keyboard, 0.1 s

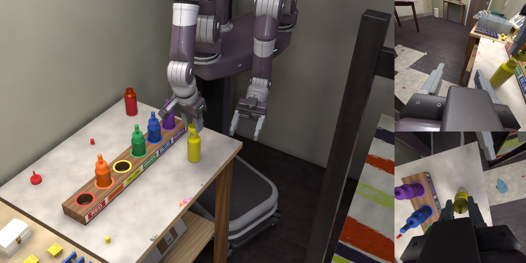R -11 857 1129, 15 96 22, 80 1 -60, 33. L 149 901 1143, -31 26 -91, -95 0 32, 68. Base. Camera 997, 0 62 79, 100 0 0

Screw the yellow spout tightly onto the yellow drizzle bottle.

R> x33
